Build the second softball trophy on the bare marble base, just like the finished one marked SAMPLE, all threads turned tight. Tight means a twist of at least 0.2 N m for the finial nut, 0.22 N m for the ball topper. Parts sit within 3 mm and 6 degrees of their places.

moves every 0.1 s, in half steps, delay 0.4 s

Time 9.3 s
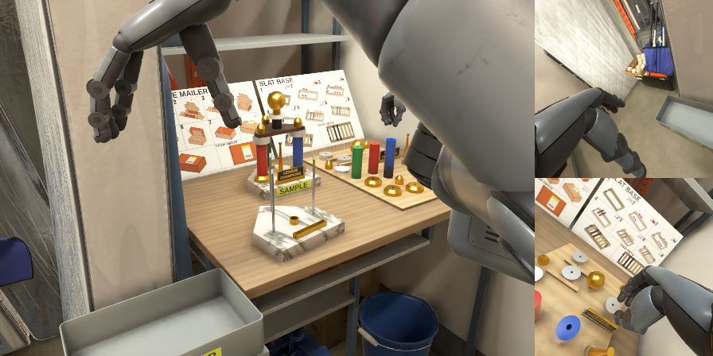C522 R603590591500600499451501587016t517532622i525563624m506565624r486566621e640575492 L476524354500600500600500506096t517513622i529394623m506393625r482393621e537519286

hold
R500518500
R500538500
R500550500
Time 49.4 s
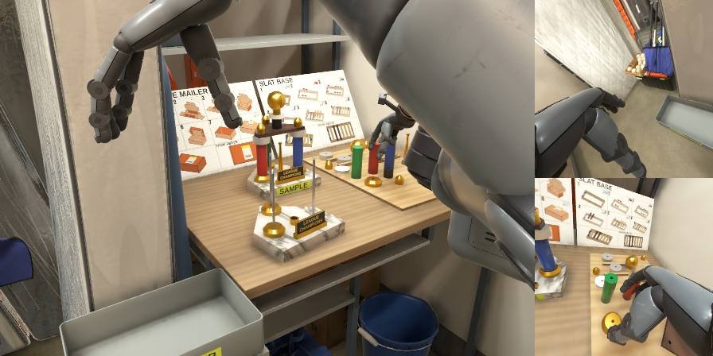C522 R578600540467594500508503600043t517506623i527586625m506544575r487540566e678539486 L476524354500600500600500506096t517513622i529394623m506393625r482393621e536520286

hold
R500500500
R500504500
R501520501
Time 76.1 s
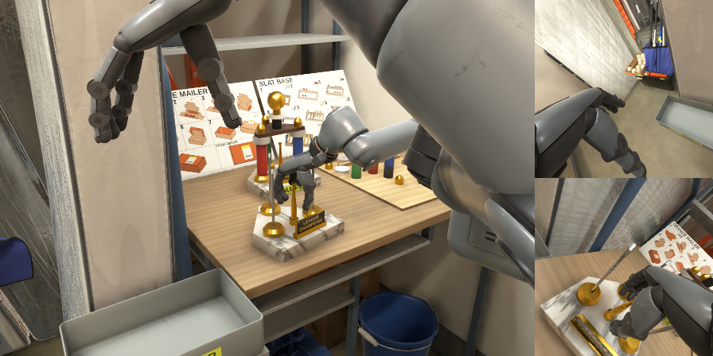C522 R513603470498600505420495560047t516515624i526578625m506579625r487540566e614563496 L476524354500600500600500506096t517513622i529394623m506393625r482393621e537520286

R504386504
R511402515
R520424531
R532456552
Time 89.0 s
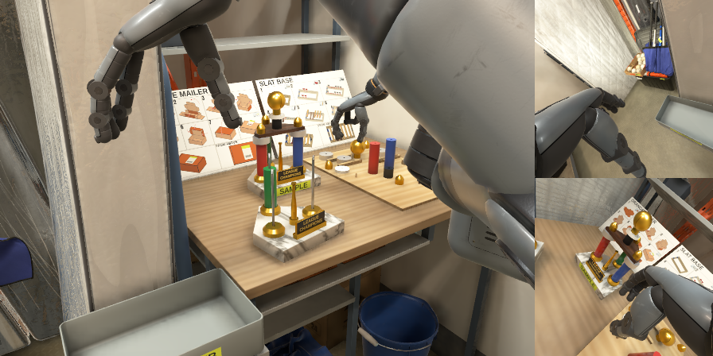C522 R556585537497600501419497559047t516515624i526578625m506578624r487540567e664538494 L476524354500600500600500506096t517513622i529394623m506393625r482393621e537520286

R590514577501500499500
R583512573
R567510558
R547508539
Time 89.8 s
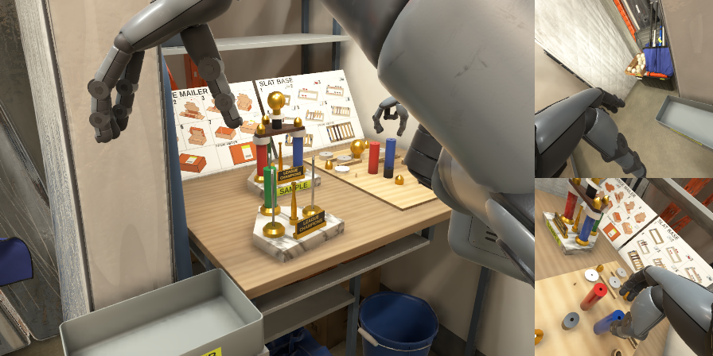C522 R595590570497600502419497559047t516515624i526578625m506578624r487540567e674531488 L476524354500600500600500506096t517513622i529394623m506393625r482393621e537520286

R500520500501502499500
R499538501
R500546500500500497500
R500538500
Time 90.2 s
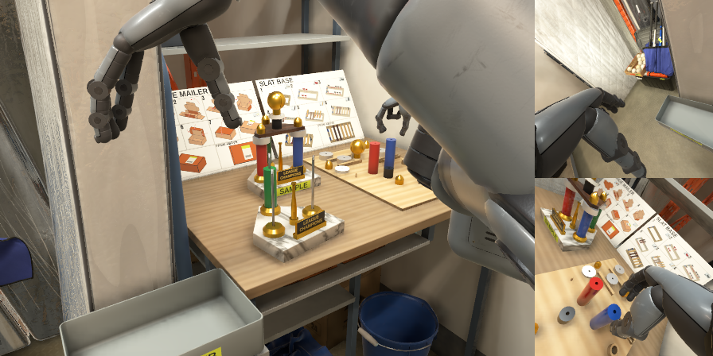C522 R598591572498600502419497559047t516515624i526578625m506578624r487540567e674531488 L476524354500600500600500506096t517513622i529394623m506393625r482393621e537520286

R500524500
hold
hold
hold
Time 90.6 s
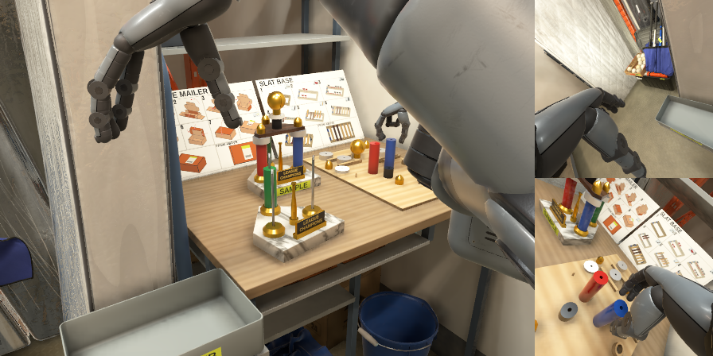C522 R598598572499600503419498559047t516515624i526578625m506578624r487540567e673534489 L476524354500600500600500506096t517513622i529394623m506393625r482393621e537520286

Rt501505500i500495500m500495500
hold
Rt500505500i500495500
Rt500504500i500495500m500496500
Rt500504500i500495500m500496500
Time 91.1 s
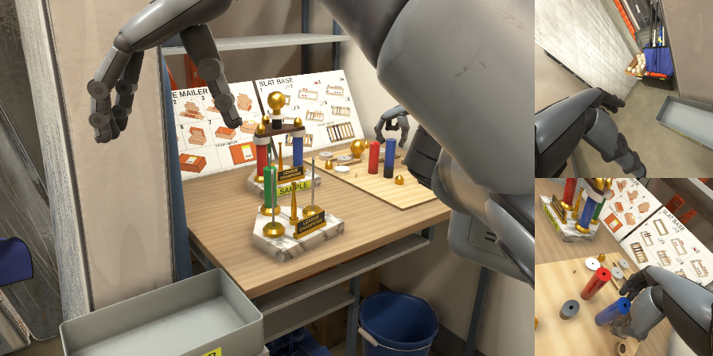C522 R598600572499600503419498559047t516515624i526578625m506578624r487540567e673535489 L476524354500600500600500506096t517513622i529394623m506393625r482393621e537520286

Rt500504500i500495500m500496500
Rt500505500i500495500m500496500
Rt500505500i500495500m500496500
Rt500502500i500499500m500496500
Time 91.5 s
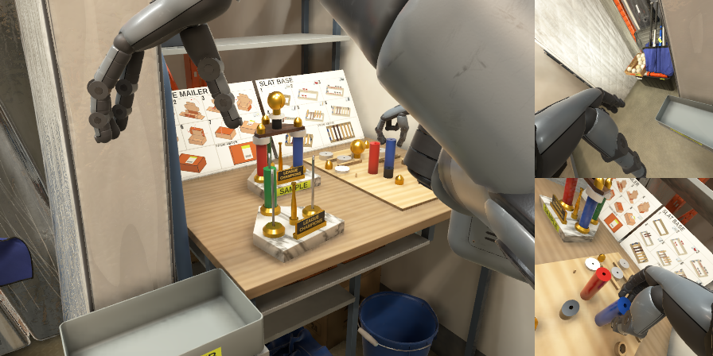C522 R598600572499600503419498559035t517521624i526572625m506572624r487540567e673535489 L476524354500600500600500506096t517513622i529394623m506393625r482393621e537520286

Rt500499500m500496501
Rm500495500
Rt501507498i500496499m500499499
Rt501516496i499493498m500497497r500500497
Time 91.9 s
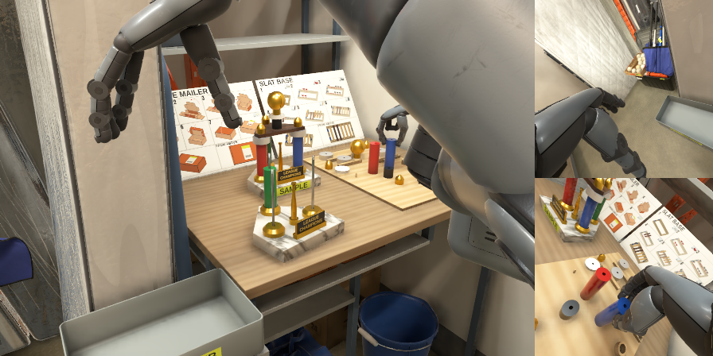C522 R598600572499600503419498559026t517525624i525567625m506567624r487540567e673535489 L476524354500600500600500506096t517513622i529394623m506393625r482393621e537520286

Rm500498498
R500486500t501515497i499492498m500496498r500500497
R500462500i499491498m500494498r500500497
R500432500t503515497i499490498r500500497
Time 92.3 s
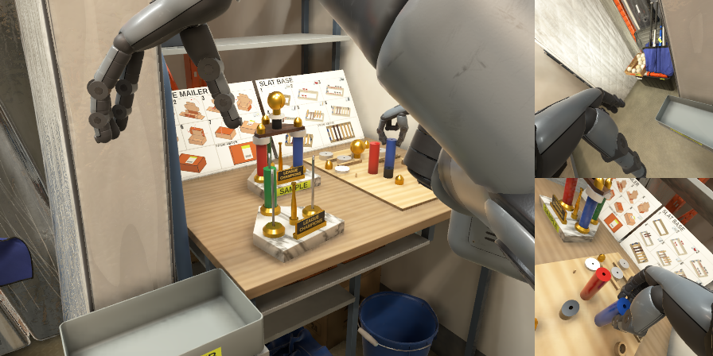C522 R598600572500600503419498559025t517525624i525567625m506565624r487540567e673535489 L476524354500600500600500506096t517513622i529394623m506393625r482393621e537520286

R499404499r500500497
R495392491t503515496r500500497
R485396481
R472414466t502517495i499489497m500494498r500501497
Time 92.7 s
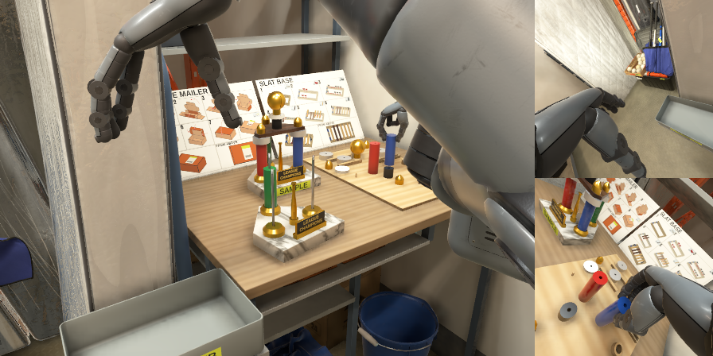C522 R598595572499600503419498559023t516527623i525567625m506565624r487540562e673534489 L476524354500600500600500506096t517513622i529394623m506393625r482393621e537520286

R460432450t503519494i499488496m500493497
R445452434t503520494i499487496m500492497
R433470418r500501499
R423480408e500488497
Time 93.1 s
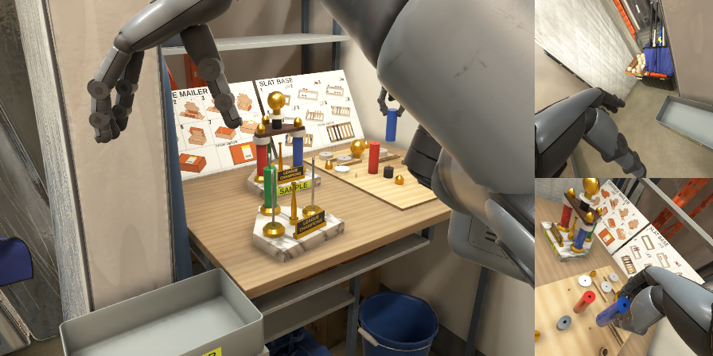C522 R595573569499600503419498559023t516527624i525567625m506565624r487540559e674527487 L476524354500600500600500506096t517513622i529394623m506393625r482393621e537520286

R423484405r500502499
R422484406
R420486405
R420484405
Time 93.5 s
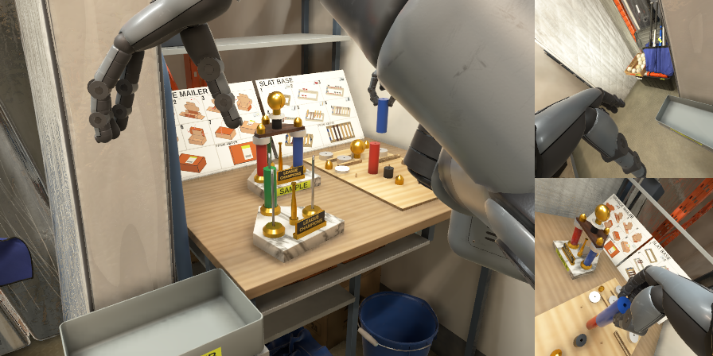C522 R584564557499600503419498559022t516527623i525567625m506564624r487541557e675522486 L476524354500600500600500506096t517513622i529394623m506393625r482393621e537520286

R422484406
R422484406
R420486405e431526537
R422486403e418522535
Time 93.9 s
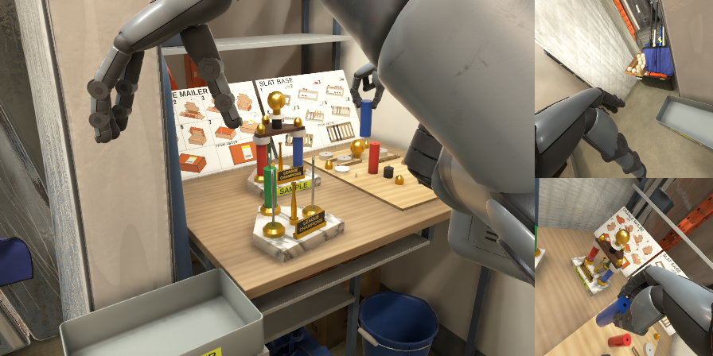C522 R565561533499600503419498559022t516527623i525567625m506564624r486543556e672524489 L476524354500600500600500506096t517513622i529394623m506393625r482393621e537520286

R423484405e407524532
R423484408499500501500e401518526
R424486409e399508517
R435486421
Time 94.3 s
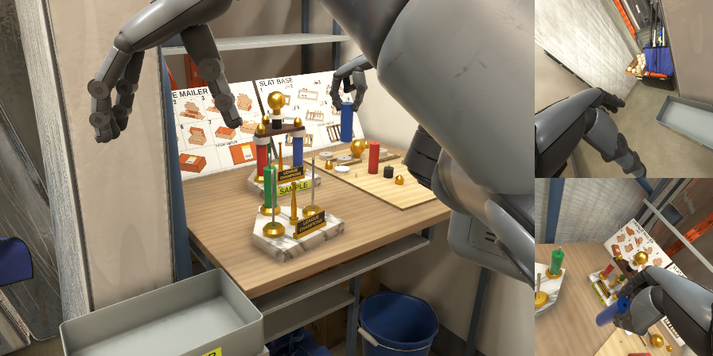C522 R548557513499600503420498559022t516527623i525567625m506564624r486543556e659532497 L476524354500600500600500506096t517513622i529394623m506393625r482393621e537520286

R453490443
R472494466
R491498487
hold
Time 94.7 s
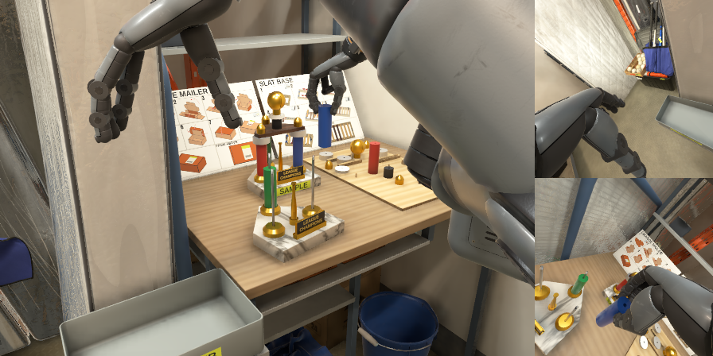C522 R533555495499600502420498559022t516527623i525567625m506564624r486543556e638535502 L476524354500600500600500506096t517513622i529394623m506393625r482393621e537520286

hold
R500500500
R499502490499500501500
R495504474496500504500
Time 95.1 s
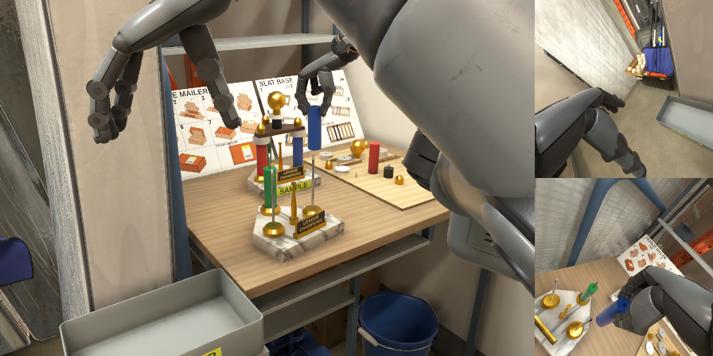C522 R526553486499600502420498559022t516527623i525567625m506564624r486543556e627535503 L476524354500600500600500506096t517513622i529394623m506393625r482393621e536520286

R495508472
R498510483497500503500
R500512494
R500512500
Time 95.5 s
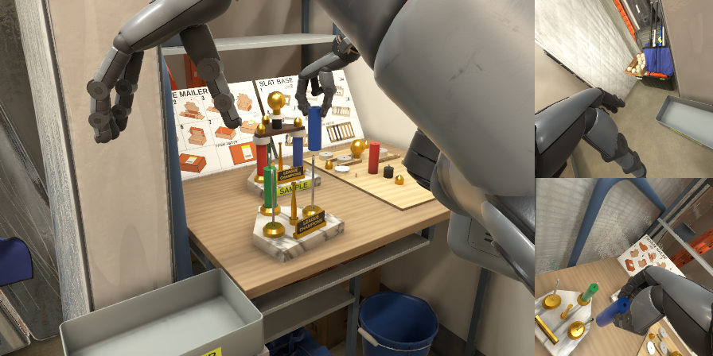C522 R526553486498600501420498559022t516527623i525567625m506564624r486543556e627535503 L476524354500600500600500506096t517513622i529394623m506393625r482393621e536520286

R500508500
hold
hold
R500524500
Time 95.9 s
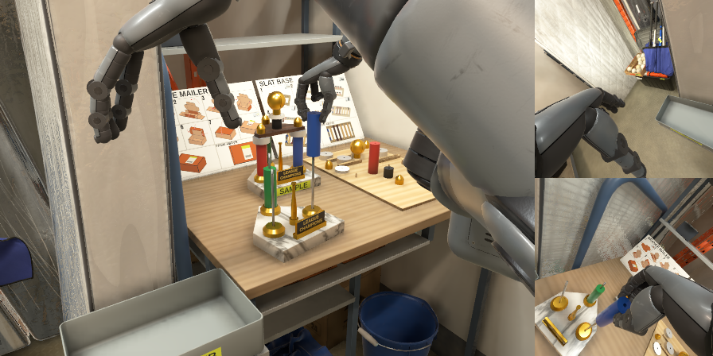C522 R525556482496600499420497560022t516527623i525567625m506564624r486543556e627537503 L476524354500600500600500506096t517513622i529394623m506393625r482393621e536520286

R500552500
R501570499
R501578501t504520494m500494498
R501582501t503513496i499490497m500497499
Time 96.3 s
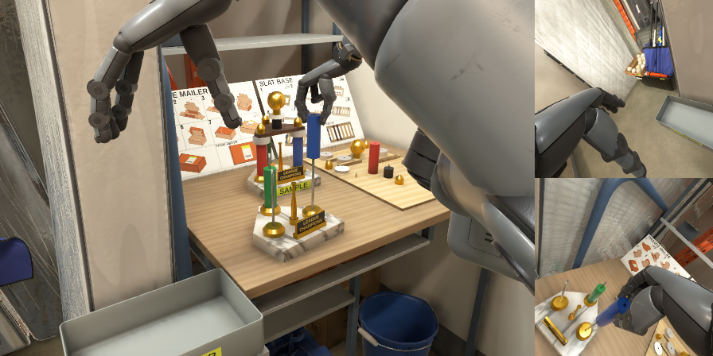C522 R525557482496600499420497560022t516527623i525567625m506564624r486543556e627537503 L476524354500600500600500506096t517513622i529394623m506393625r482393621e536520286

R500580500e509532495
R500576500e509528495
R500568500
R500548500
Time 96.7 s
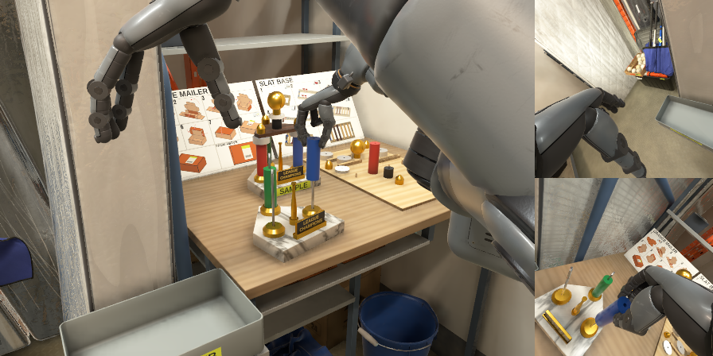C522 R525573482496600499420498559022t517527623i525567625m506564624r486543556e629544502 L476524354500600500600500506096t517513622i529394623m506393625r482393621e536520286

R500526500
R501512499
hold
hold
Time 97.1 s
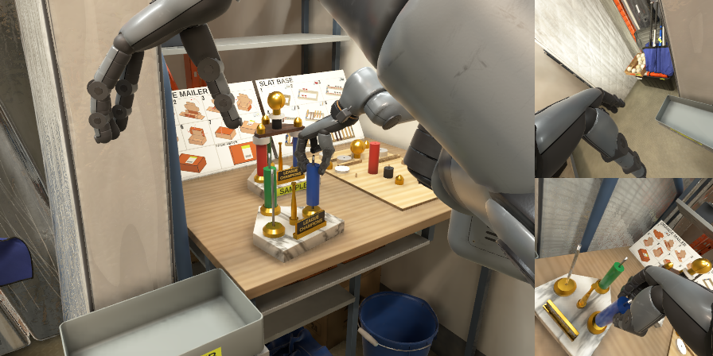C522 R525588482496600499420498559023t517527623i525567625m506564624r486543556e631551501 L476524354500600500600500506096t517513622i529394623m506393625r482393621e537520286

hold
Rt502510498i499492498
Rt501504500i500497500m500499500
Rt500499500i500501500m500501500
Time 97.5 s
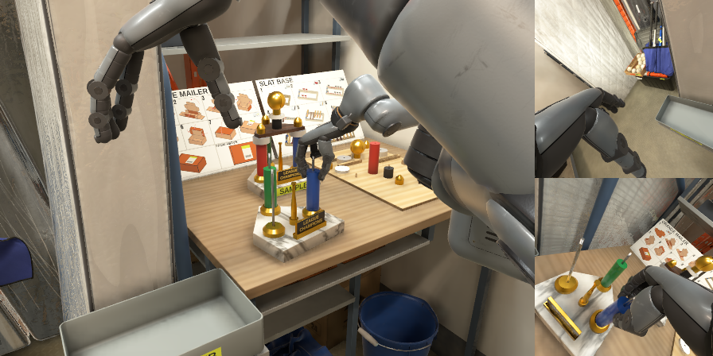C522 R525591482496600499420497559023t517527623i525567625m506564624r486543556e632553501 L476524354500600500600500506096t517513622i529394623m506393625r482393621e537520286

Rt500499500i500501500m500502500
Rt500498500i500502500m500502500
Rt500498500i500502500m500503500
Rt500494500i501506500m500507500r500499502
Rt500491500i501509500m500511501r500498505
Rr500497506
Rr500498507
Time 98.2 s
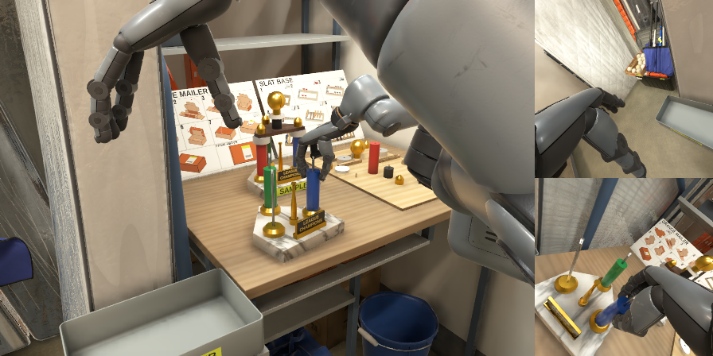C522 R525591482496600499420497559027t517525623i526569625m506566624r486543556e632553501 L476524354500600500600500506096t517513622i529394623m506393625r482393621e537520286

Rm500502500r500499505
Rm500501500r500500504
hold
hold
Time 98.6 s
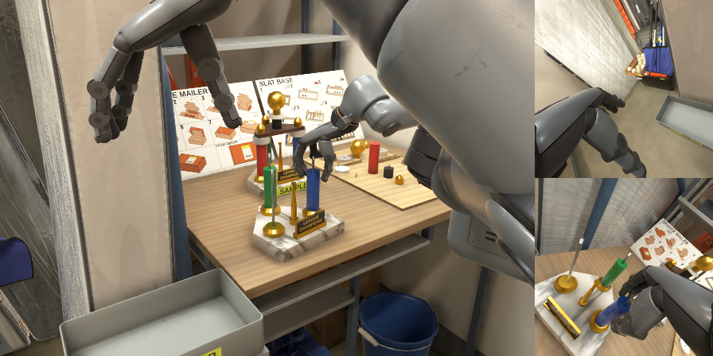C522 R525591482496600499420497559043t517517623i526577625m506576625r487541560e632553501 L476524354500600500600500506096t517513622i529394623m506393625r482393621e537520286

R501496501
R501476501
R503454506
R513442520
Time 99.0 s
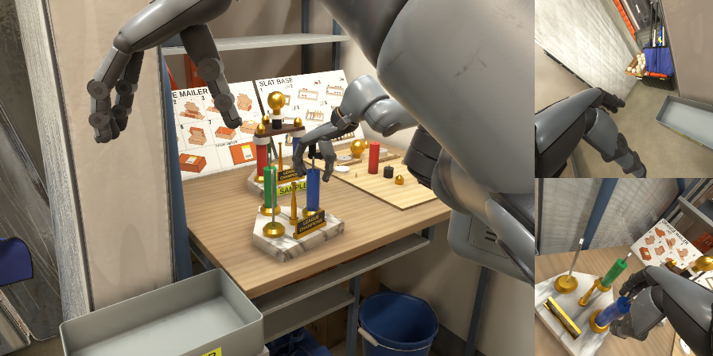C522 R525591482496600499420497559047t517515623i526579625m506578625r487540566e632553501 L476524354500600500600500506096t517513622i529394623m506393625r482393621e537520286

R527442538
R543464561
R558488583501500499500e581462493
R567504596
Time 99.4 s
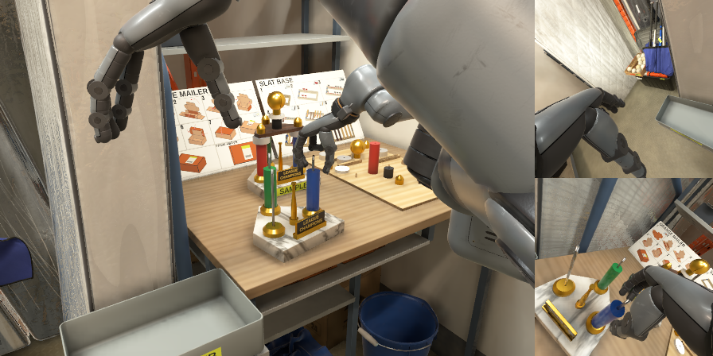C522 R526584483496600499420497559047t517515623i526579625m506578625r487540566e632551501 L476524354500600500600500506096t517513622i529394623m506393625r482393621e537520286

R571510601
R571512603
R571514603501500499500
R571514603
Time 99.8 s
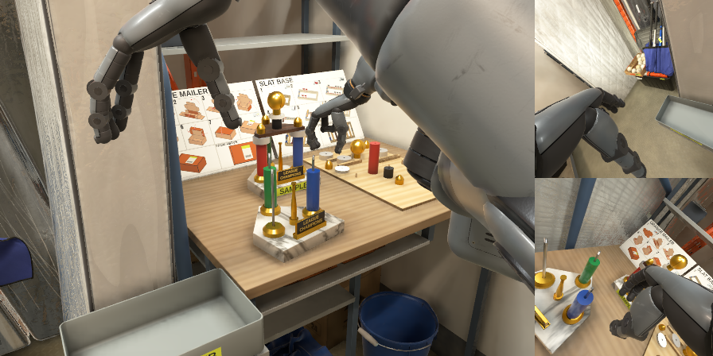C522 R536578498497600500420497559047t517515623i526579625m506578625r487540566e644543501 L476524354500600500600500506096t517513622i529394623m506393625r482393621e536520286

R571512601501500499500
R571512603
R570512602e525474483
R570514602501500499500e516478488
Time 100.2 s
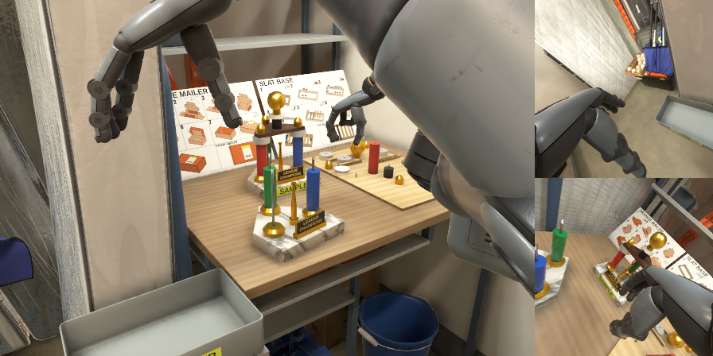C522 R552581520497600501419497559047t517515623i526579625m506578625r487540566e662536496 L476524354500600500600500506096t517513622i529394623m506393625r482393621e536520286

R572514602
R568516598503500500500
R559518587
R539528557501500499500
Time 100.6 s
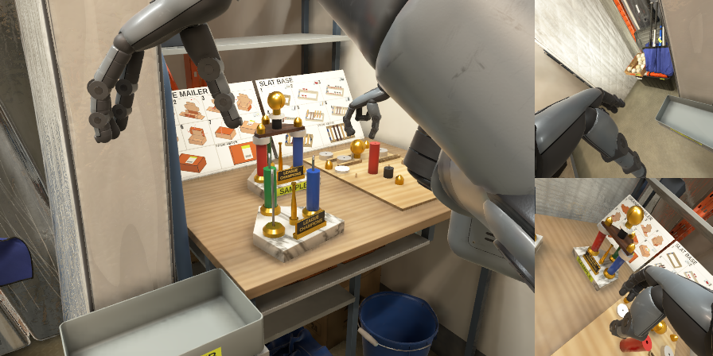C522 R567583542498600501419497559047t517515623i526579625m506578625r487540566e670530491 L476524354500600500600500506096t517513622i529394623m506393625r482393621e536520286

R517534525
R505524506
hold
hold
